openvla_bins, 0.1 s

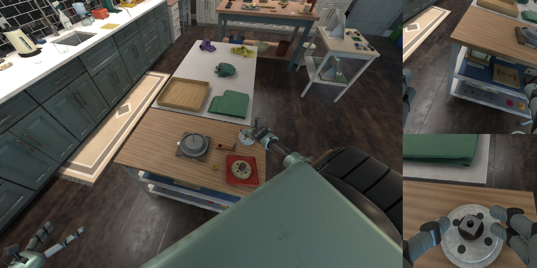R 303 -22 967, 6 -12 99, 100 7 -5, 47, tips 0 -32 145, 12 31 147, -12 32 146. L -507 351 565, 17 -37 92, 98 -4 -19, 126, tips 0 75 145, 12 -74 147, -12 -74 147. Base. Head -30 52. Camera 841, 0 -61 -79

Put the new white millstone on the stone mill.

127 133 134 128 128 128 95 128 128 128 128 128 128 128 128 128 128 128 128 128 128 128 255 128 128 128 128 128 128 128 128 128 128 128 128 128 128
